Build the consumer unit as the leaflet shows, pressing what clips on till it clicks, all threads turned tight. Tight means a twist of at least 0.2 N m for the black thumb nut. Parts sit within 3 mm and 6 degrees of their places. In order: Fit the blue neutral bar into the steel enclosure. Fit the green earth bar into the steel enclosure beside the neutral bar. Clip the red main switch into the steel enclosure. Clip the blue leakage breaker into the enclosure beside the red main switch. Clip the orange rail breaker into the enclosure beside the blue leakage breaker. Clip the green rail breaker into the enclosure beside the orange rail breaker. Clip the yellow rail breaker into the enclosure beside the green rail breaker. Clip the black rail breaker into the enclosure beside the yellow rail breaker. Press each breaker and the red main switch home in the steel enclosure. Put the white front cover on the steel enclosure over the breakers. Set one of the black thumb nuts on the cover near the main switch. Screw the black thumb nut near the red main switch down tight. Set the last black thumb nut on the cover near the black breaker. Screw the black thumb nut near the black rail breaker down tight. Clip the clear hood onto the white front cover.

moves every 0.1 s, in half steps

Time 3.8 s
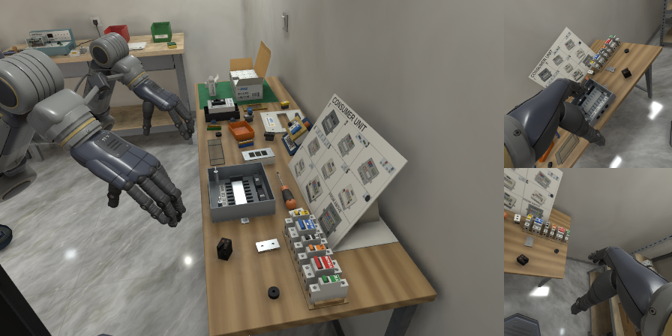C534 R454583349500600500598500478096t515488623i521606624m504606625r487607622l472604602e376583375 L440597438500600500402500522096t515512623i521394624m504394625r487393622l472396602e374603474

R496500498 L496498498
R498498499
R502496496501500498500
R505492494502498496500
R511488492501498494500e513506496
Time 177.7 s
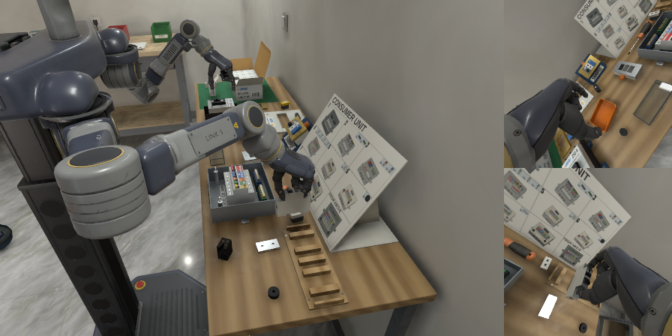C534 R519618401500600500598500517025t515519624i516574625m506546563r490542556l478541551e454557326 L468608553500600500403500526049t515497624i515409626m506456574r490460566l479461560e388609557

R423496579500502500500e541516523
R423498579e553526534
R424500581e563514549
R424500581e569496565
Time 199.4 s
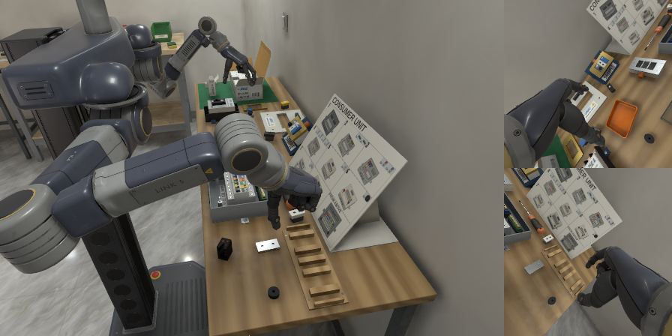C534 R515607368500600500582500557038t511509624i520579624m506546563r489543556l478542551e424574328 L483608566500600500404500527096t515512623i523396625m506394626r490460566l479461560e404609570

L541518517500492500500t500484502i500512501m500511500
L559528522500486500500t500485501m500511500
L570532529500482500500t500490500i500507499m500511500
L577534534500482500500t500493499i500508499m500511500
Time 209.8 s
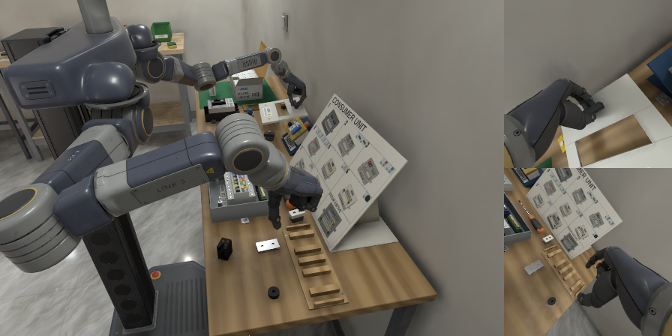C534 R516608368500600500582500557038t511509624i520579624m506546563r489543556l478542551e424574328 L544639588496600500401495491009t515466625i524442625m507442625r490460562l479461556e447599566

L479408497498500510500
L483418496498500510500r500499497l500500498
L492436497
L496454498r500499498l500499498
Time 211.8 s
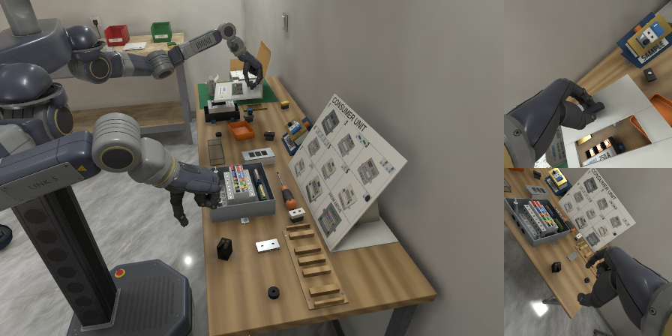C534 R469607372501600500583499556038t511509624i520579624m506546563r489543556l478542551e378574332 L495618590490599499401490491009t515466625i524443626m507442625r490458556l478458551e404589572

hold
hold
Lt503477491r500499500
hold
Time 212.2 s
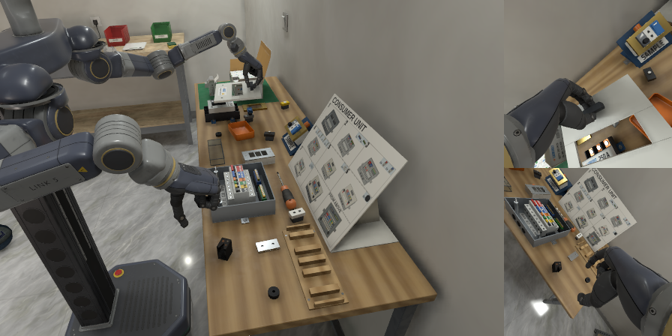C534 R471608372500600500583500556038t511509624i520579624m506546563r489543556l478542551e378574332 L496619590489599499401489491009t515466625i524443626m507442625r490457556l478458551e404589572

hold
hold
hold
hold
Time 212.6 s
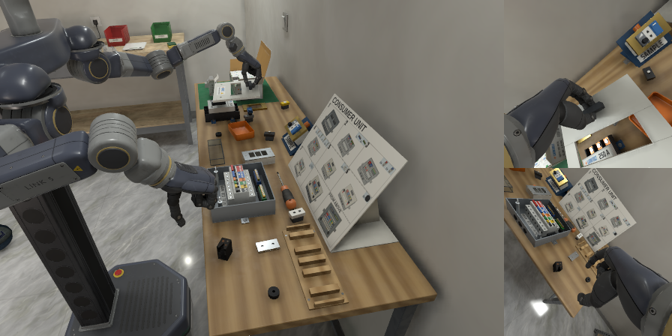C534 R469607372500600500583500556038t511509624i520579624m506546563r489543556l478542551e377574332 L495618590490599499401490491009t515466625i524443626m507442625r490457556l478458551e403589572

hold
L499498477
L497498452
L499500429500498500500
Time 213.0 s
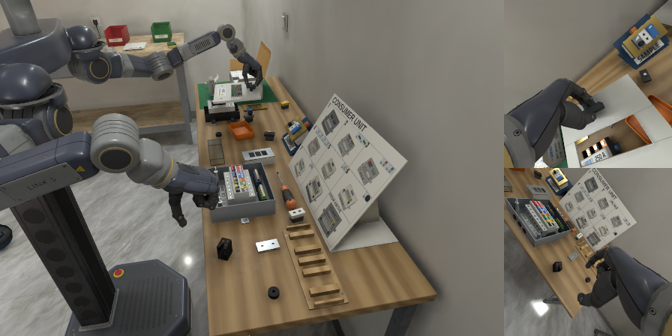C534 R469608372500600500583500556038t511509624i520579624m506546563r489543556l478542551e377574332 L495619585490599499401490491009t515466625i524442626m507442625r490457556l478458551e403591572

L500502412t503477491i497510496m499507497
L501504401e506518489
L502502397500498503500e512512487
L502502394e515512484
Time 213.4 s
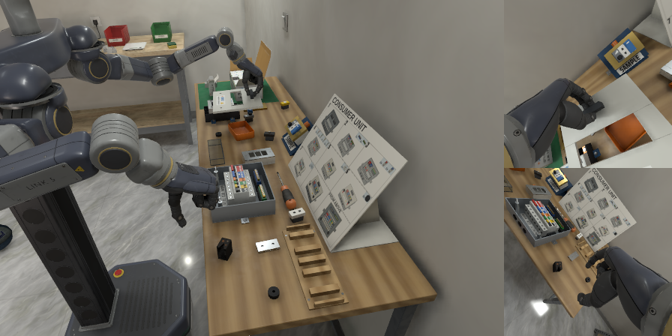C534 R469608372500600500583500556038t511509624i520579624m506546563r489543556l478542551e377574332 L496620565489599499401489490009t515466625i523442626m507442625r490457556l478458551e404596570

L502502397e522512480
L502502397499498501500e525510478
L502502397e528506475
L502502397e533504471
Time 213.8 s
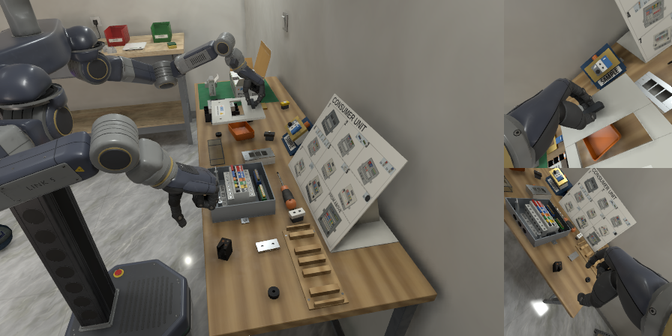C534 R469608372500600500583500556038t511509624i520579624m506546563r489543556l478542551e377574332 L497621542489599498401489488009t516466625i523442626m506442625r490457556l478458551e409598565

L502504397500498500500e536502468
L501504395e538500464
L499502397e541498459
L502502397499498501500e543496454
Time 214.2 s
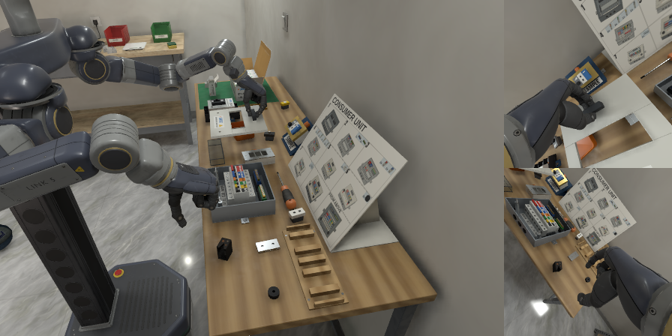C534 R469608371500600500583500556038t511509624i520579624m506546563r489543556l478542551e377573332 L498622518490599499401490487009t516466625i523442626m506442625r490457556l478458551e417598557

L502504397e544494450
L501502398e543492446
L501502398500498500500e542490442
L502502400e541488437
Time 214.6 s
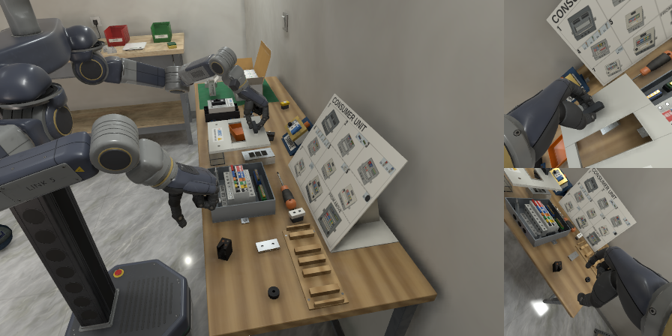C534 R469608371500600500583500556038t511509624i520579624m506546563r489543556l478542551e377573332 L499623498489599498402489486009t515466625i523442626m506442625r490457556l478458551e426597546

L501502398e540488433
L501502398500498500500e536486429
L501502398e532484424
L502502400499498501500e528482422
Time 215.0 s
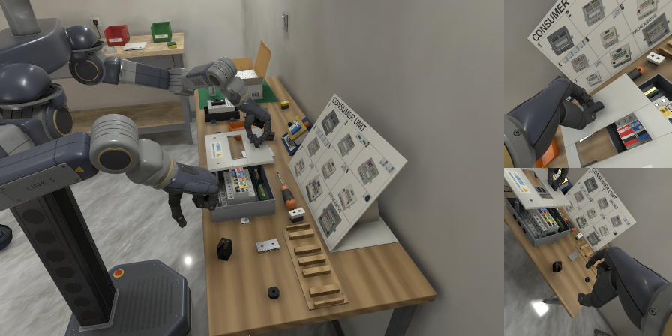C534 R469608371500600500583500556038t511509624i520579624m506546563r489543556l478542551e377573332 L500624472489599499402489485009t516466625i523442626m506442625r490457556l478458551e434594530

L502506405
L500520425
L499534448
L499540474
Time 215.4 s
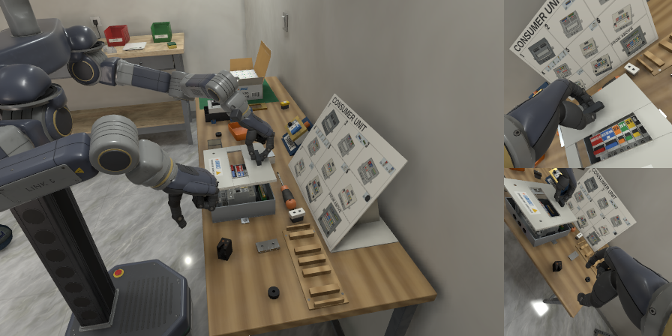C534 R469608371500600500583500556038t511509624i520579624m506546563r489543556l478542551e377574332 L500629455488599498402488484009t516466625i523442626m506442625r490457556l478458551e437593516

L499536493
L496522501t502477491m499506498
L496506501
L497500503500498500500
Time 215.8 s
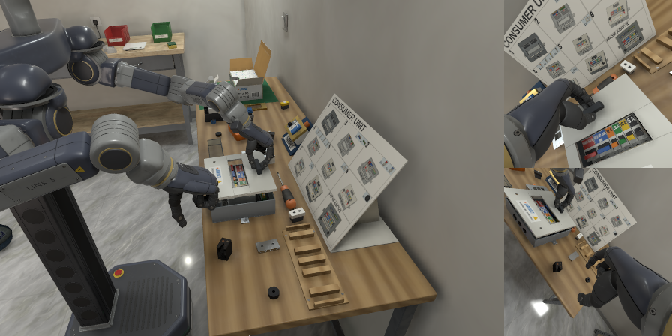C534 R469608372500600500583500556038t511509624i520579624m506546563r489543556l478542551e377573332 L500634454489599498402489484009t515466625i523442626m506442625r490457556l478458551e436596515

L499498501
L499498501500500500500
L497496503
hold
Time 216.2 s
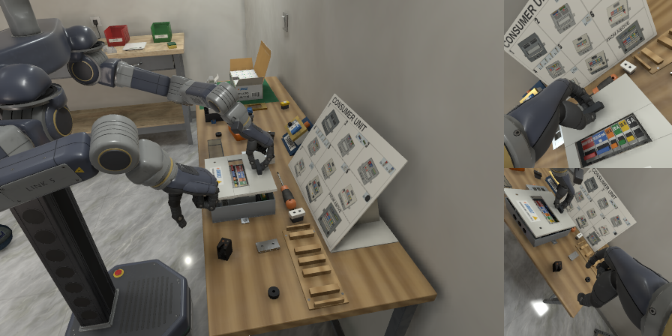C534 R469608371500600500583500556038t511509624i520579624m506546563r489543556l478542551e377574332 L500635454489599498402489483009t515466625i523442626m506441625r490457556l478458551e436596515

hold
hold
hold
hold
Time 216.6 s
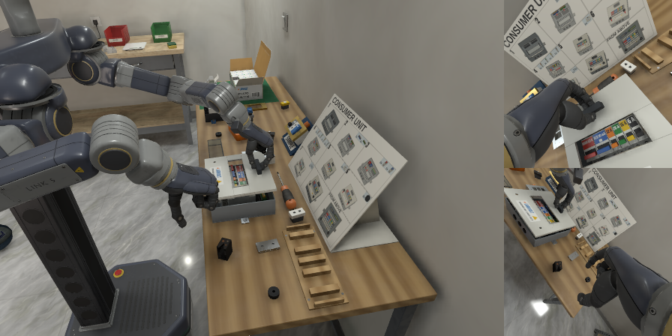C534 R469608371500600500583500556038t511509624i520579624m506546563r489543556l478542551e377574332 L500635454489599498402489483009t515466625i523442626m506441625r490457556l478458551e436596515

L497496503
hold
hold
L497498503
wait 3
Lt501477491
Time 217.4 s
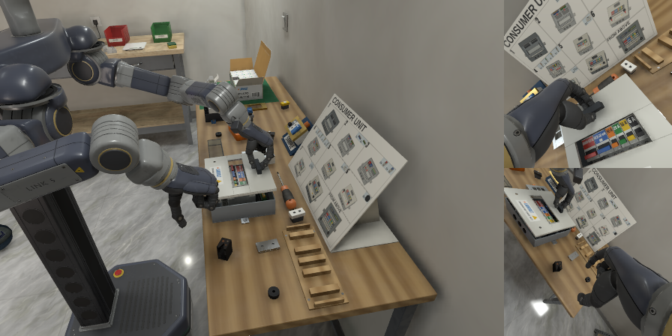C534 R469608371500600500583500556038t511509624i520579624m506546563r489543556l478542551e377574332 L500634454489599498402489483009t515466625i523442626m506441625r490457556l478458551e436596516

hold
hold
hold
L498508504501500504500
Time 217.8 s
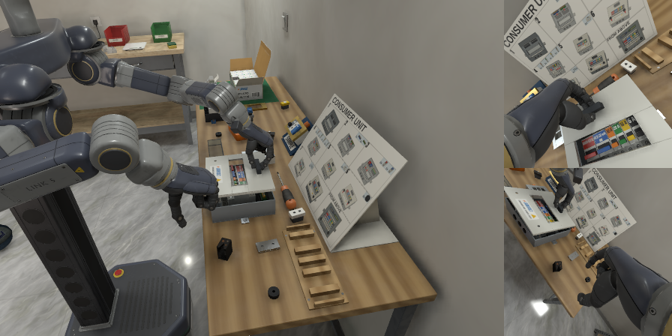C534 R469608371500600500583500556038t511509624i520579624m506546563r489543556l478542551e377574332 L500634454489599498402489483009t514465625i523442626m506441626r490457556l478458551e436596516

L500516506501500507500
L498518504
L498518504
L497516503
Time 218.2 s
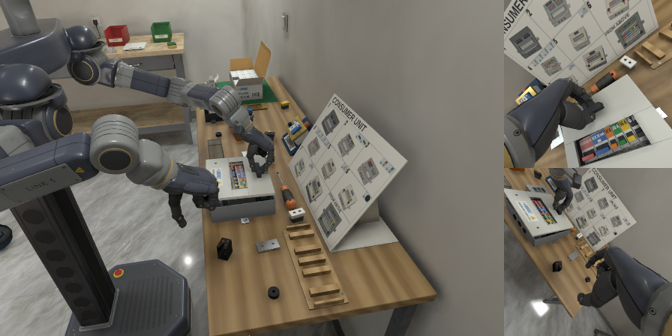C534 R469608371500600500583500556038t511509624i520579624m506546563r489543556l478542551e377574332 L500639455486599499402486483009t514465625i523442626m506441626r490457556l478458551e436597515

L497514503
L499512501t503477490m500508497
L499512501
L497512503e500500500
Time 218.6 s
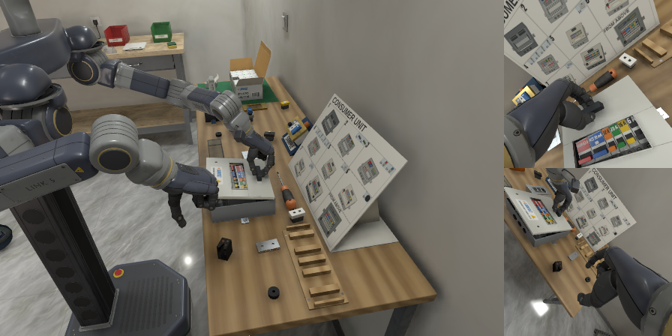C534 R469608371500600500583500556038t511509624i520579624m506546563r489543556l478542551e377573332 L501642455486599499402486483008t514464624i523441626m506440626r490457556l478458551e435599515

L497512503e500500500
L497512503t502481493i498513495m499512494e499502499
L499506501e500502497
L496504501e500502497
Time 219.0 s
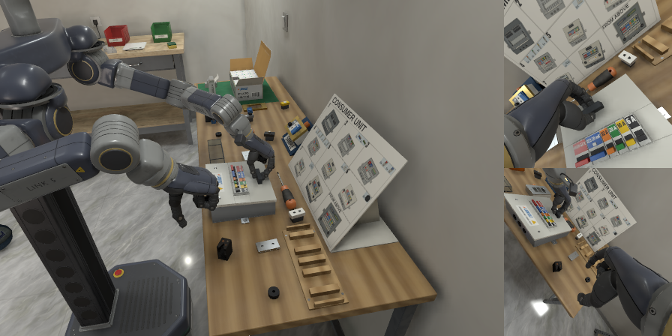C534 R470608371500600500583500556038t511509624i520579624m506546563r489543556l478542551e377574332 L501645455486599499402486483009t514466624i523442625m506442625r490457556l478458551e435599515

L493502501i499511497m500509496e500502497
L493502501e499502499
Le500500497
hold
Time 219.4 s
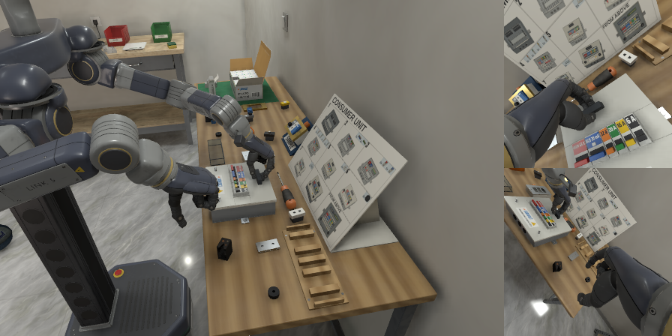C534 R469608371500600500583500556038t511509624i520579624m506546563r489543556l478542551e377573332 L501645455487599499402487483009t515466624i524442626m506442625r490457556l478458551e435600515

hold
Lt501489497i499505498m500504498
Lt500499500i499500500m500501500
Lt500501500i500498500m500499500
Lt500502500i500497500m500497500
L493504501t500504500i500496500m500496500
Lt500507500i500491500m500492500r500501502l500501501
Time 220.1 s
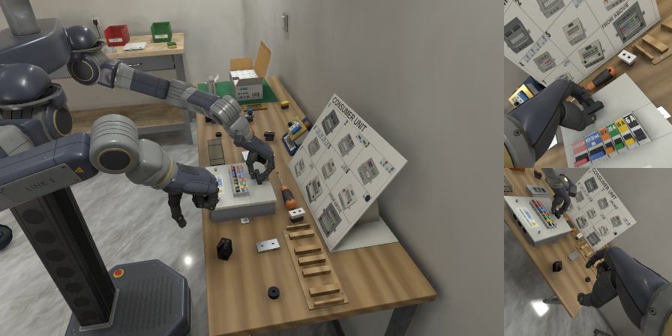C534 R469608371500600500583500556038t511509624i520579624m506546563r489543556l478542551e377573332 L500645455486599498402486483015t515469625i524439626m507438625r490457556l478458551e435600515

Lt500509500i500486500m500489500r500500504l501502504
Li500486500m500492500r500501505l500501503
Li500487500m500494500r500501503l501502505
Lr500503504l500500503
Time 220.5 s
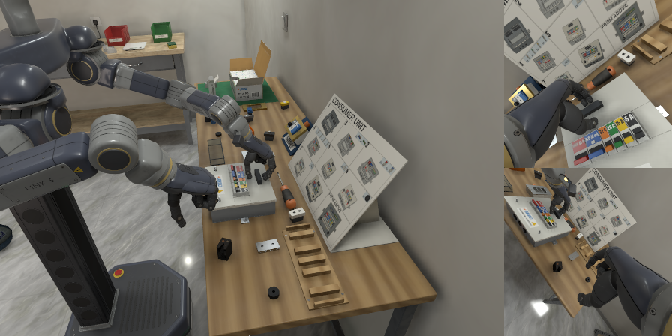C534 R469608371500600500583500556038t511509624i520579624m506546563r489543556l478542551e377573332 L500645454486599498402486483034t515477625i523428625m507429625r490458561l478460555e435600515

Li500493500l500500503
Lr500501503l500500502
Lr500500502
Li500497502r500500502
Lm499499501l501500501
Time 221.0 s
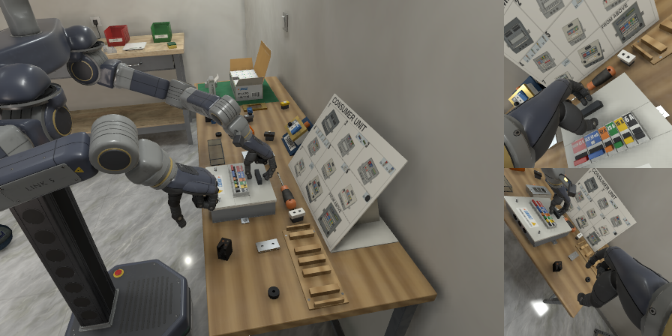C534 R469608371500600500583500556038t511509624i520579624m506546563r489543556l478542551e377573332 L500645454486599498402486483036t514478625i523426624m506428625r490460565l478460558e435600515

Li501498502
L497506503501498501500i501498501m500501500
Ll500501501
hold
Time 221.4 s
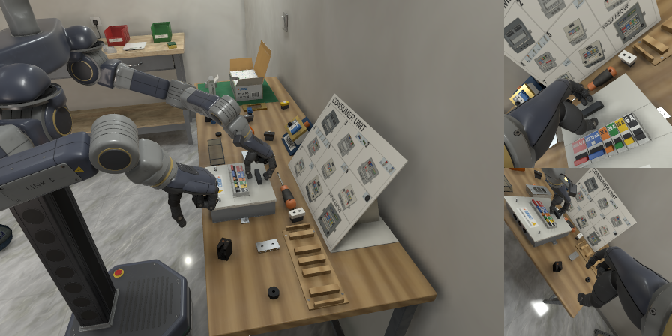C534 R469608371500600500583500556038t511509624i520579624m506546563r489543556l478542551e377573332 L500645455487599499402487483036t514478625i524427626m506428625r490460566l479461560e435600515

L497492503t501504500i501493500m500497500
L496470504r500499500
L492446512500502500500i500497500
L484430530499504499500i499503500
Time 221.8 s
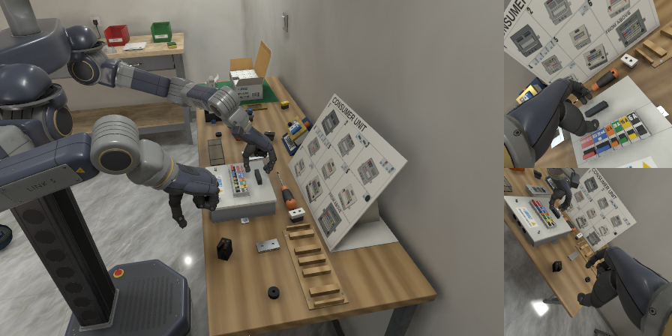C534 R470608371500600500583500556038t511509624i520579624m506546563r489543556l478542551e377573332 L499637456487599499402487484044t515482625i524421626m506425625r490460566l478461560e436598516

L474440555499508499500e495490561
L465464581500512497500e481506584
L457484597500514497500e464522596
L454496602500514497500e451530596
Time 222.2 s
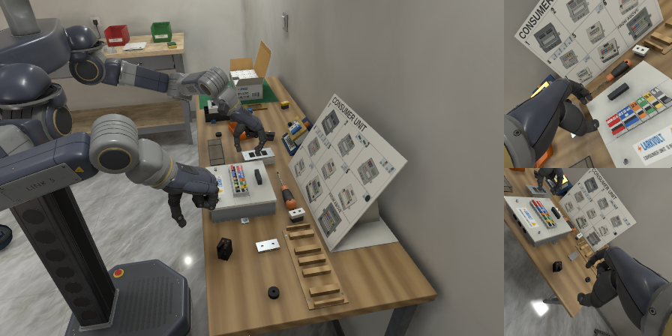C534 R469608372500600500583500556038t511509624i520579624m506546563r489543556l478542551e377573332 L492630474489599499401489492042t515482625i523424626m506425625r490460566l478461560e431599533

L454500602499516496500e442530591
L455500601499516496500e434528588
L454498602500514497500
L454500602500514497500
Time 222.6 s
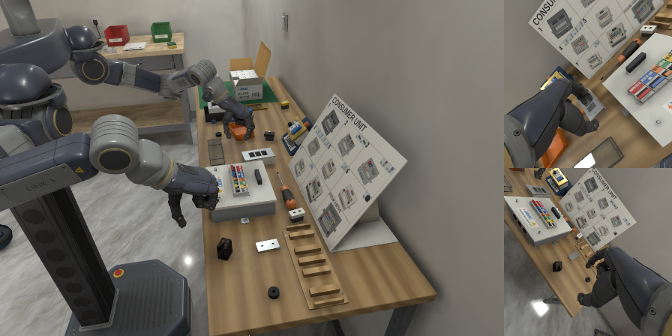C534 R469608371500600501583500556038t511509624i520579624m506546563r489543556l478542551e377574332 L482630496492600500400492504042t515482625i523424626m506425625r490460566l478461560e416606553

L455500603500514497500
L455500603500516497500e410520558
L455498603500516497500e408516549
L454498602500514497500e407516540
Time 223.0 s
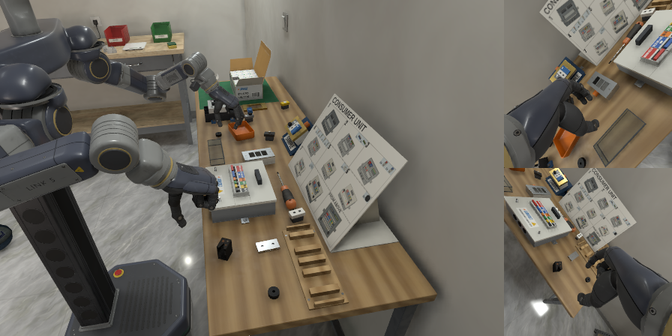C534 R469608372500600500583500556038t511509624i520579624m506546563r489543556l478542551e377574332 L473630519495600500401495515042t515482625i523424626m506425625r490460566l478461560e396611566

L454500602499514496500e406514530
L455500603500514497500
L455500603500514497500
L455502603500516497500
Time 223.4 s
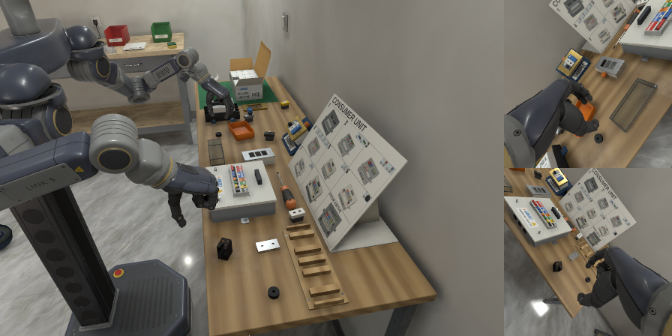C534 R469608372500600500583500556038t511509624i520579624m506546563r489543556l478542551e377574332 L463630541498600500403498526042t515482625i523424626m506425625r490460566l478461560e376614570

L460516594500514497500
L465538579500512497500e443516489
L475562557500508497500e453524480
L484580530500504500500e466534471
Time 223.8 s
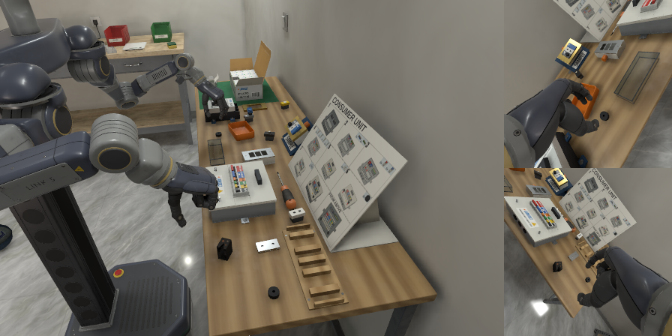C534 R469608372500600500583500556038t511509624i520579624m506546563r489543556l478542551e377573332 L457640557500600500406501533042t515482625i523424626m506425625r490460566l478461560e363618568

L494578511500502500500e481534469
L497562503
L497538500
L497516500
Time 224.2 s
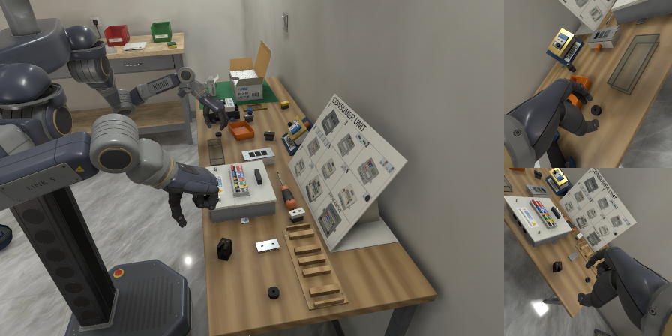C534 R469608372500600500583500556038t511509624i520579624m506546563r489543556l478542551e377574332 L456652557500600500406500534042t515482625i523424626m506425625r490460566l478461560e360624562

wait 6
L499500499
hold
hold
L500498500
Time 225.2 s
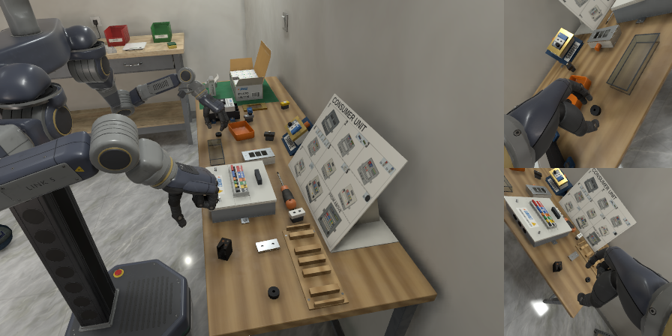C534 R469608372500600500583500556038t511509624i520579624m506546563r489543556l478542551e377574332 L456652557500600500406500534042t515482625i523424626m506425625r490460566l478461560e360625562

hold
L500502500
L504516499
L510530499
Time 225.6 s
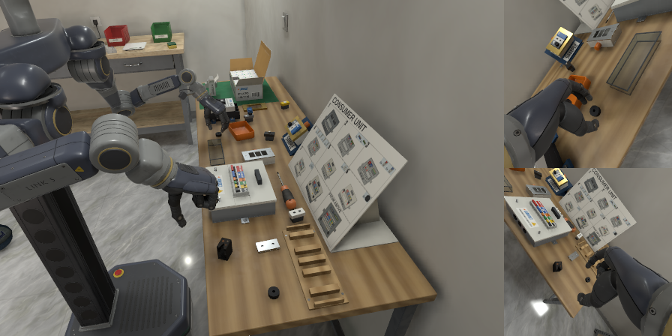C534 R469608372500600500583500556038t511509624i520579624m506546563r489543556l478542551e377574332 L457655557500600500406500534042t515482625i523424626m506425625r490460566l478461560e360625562

L507534499
L501530499
L499518501
L499506501
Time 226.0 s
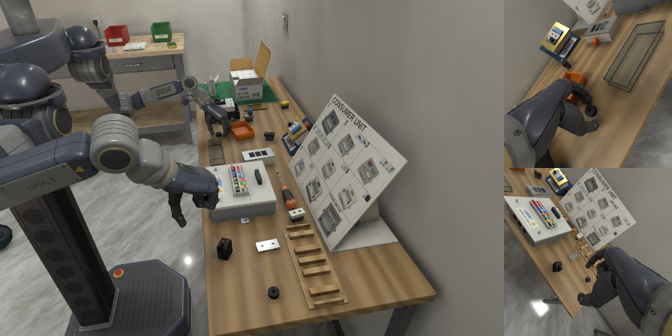C534 R469608372500600500583500556038t511509624i520579624m506546563r489543556l478542551e377574332 L458660557500600500406500534042t515482625i523424626m506425625r490460566l478461560e360627559

hold
hold
Lt500495500i500505500m500504500
Lt500494500i500506500m500505500
Lt500494500i500506500m500505500
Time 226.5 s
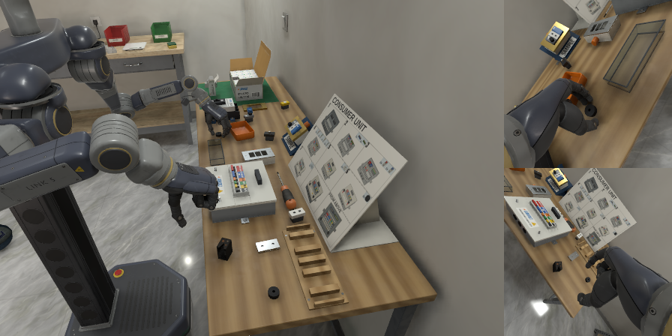C534 R469608372500600500583500556038t511509624i520579624m506546563r489543556l478542551e377574332 L458660557500600500406500534035t515478625i523428626m506428625r490460566l478461560e360627559

Lt500495500i500506500m500505500
Lt499495500i500506500m500505500
Lt499495500i500506500m500505500
Lt500494500i500507500m500505500
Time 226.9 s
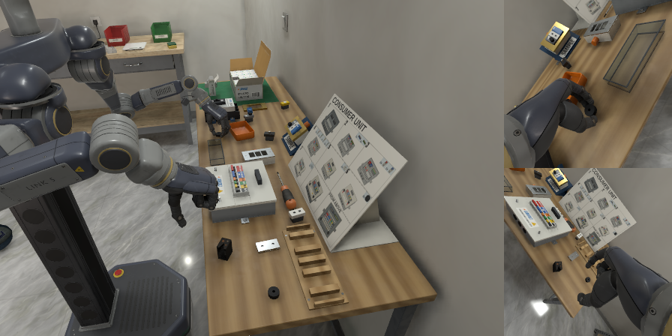C534 R469608372500600500583500556038t511509624i520579624m506546563r489543556l478542551e377574332 L458660557500600500406500534023t515472625i524435626m506434625r490460566l478461560e360627559

Lt500499500i500502500m500505500
Lt501495499i500503499m500502499
Lt501488497i499506498m500503498r500500498l500499498
Lt502482494i499509497m500506497r500500497l501500497
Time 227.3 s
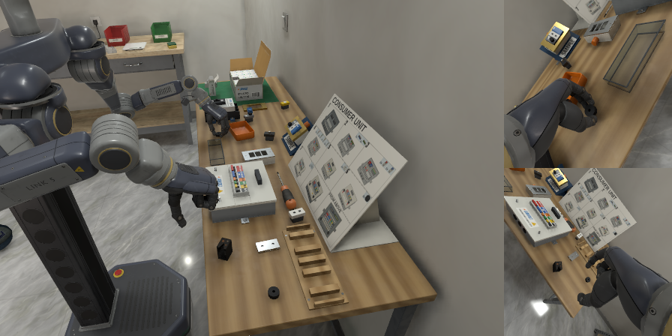C534 R469608372500600500583500556038t511509624i520579624m506546563r489543556l478542551e377574332 L458660557500600500406500534020t515472625i524437626m506436625r490460565l478461560e360627559

Lr500500497l501499497
Lt502483495i498510497m500508497r500500497l501499497
Lr500500497
Lr500500497l500500498
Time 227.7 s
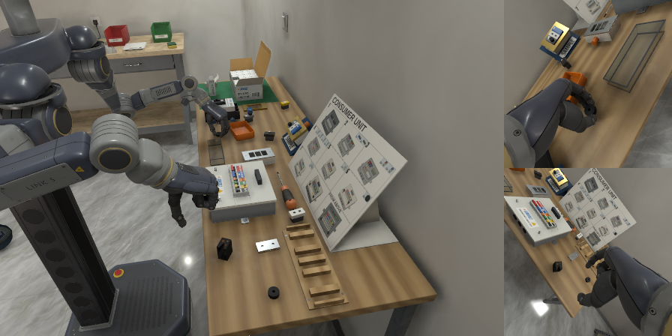C534 R469608372500600500583500556038t511509624i520579624m506546563r489543556l478542551e377574332 L458660557500600500406500534019t515471624i524437626m506436625r490460561l479460556e360627559

Lr500500497l500500498
hold
L497494500r500499497l500499498
L497474500
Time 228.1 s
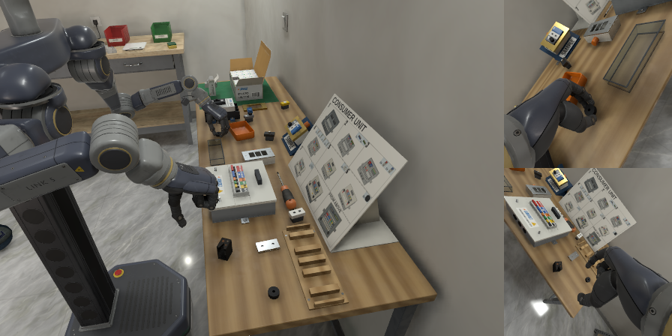C534 R469608372500600500583500556038t511509624i520579624m506546563r489543556l478542551e377574332 L458660557500600500406500534019t515471624i524437626m506436625r490459558l479460553e360627559

L499450501e507478526
L499424501r499499499l500499498
L497406497
L500402482
